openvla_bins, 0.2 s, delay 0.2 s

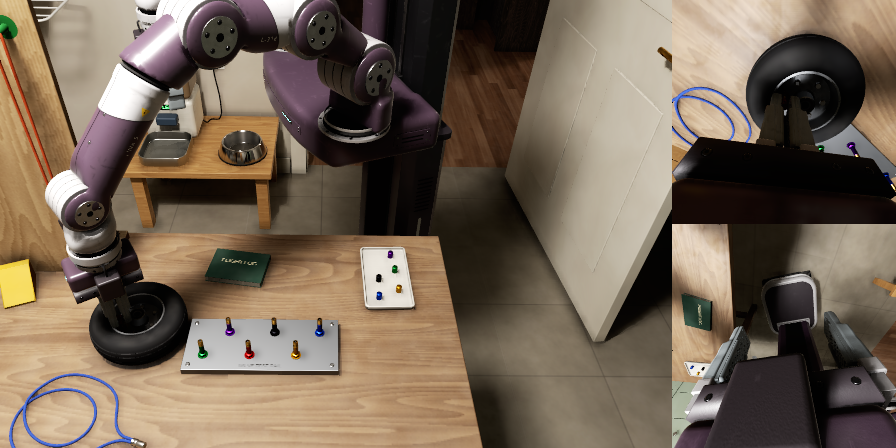R -305 -250 1067, -2 76 65, -36 -61 70, 94. L -335 139 884, -2 76 65, 85 -34 41, 9. Base. Camera 747, 2 -76 -65

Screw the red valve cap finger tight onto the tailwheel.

128 128 128 128 128 128 255 128 128 128 128 128 128 64 128 128 128
